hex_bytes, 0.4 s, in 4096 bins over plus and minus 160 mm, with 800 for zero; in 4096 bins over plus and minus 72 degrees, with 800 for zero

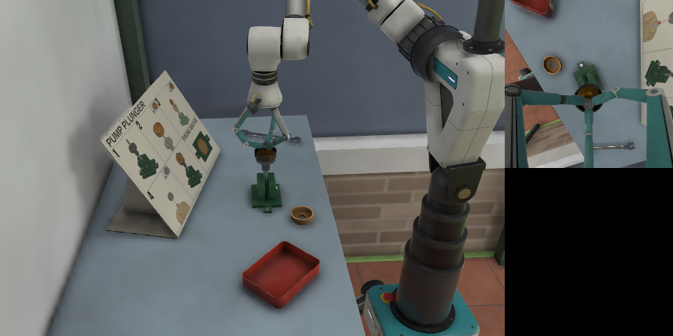R 16 665 1076, 0 100 0, -62 0 78, 14, tips 0 -13 167, 11 6 167, -12 7 167. Camera 1625, -1 55 84, 100 3 0

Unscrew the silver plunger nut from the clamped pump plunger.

7FF8017FC805800498FFF80080F7FA7F27F27FB80E7F37FA
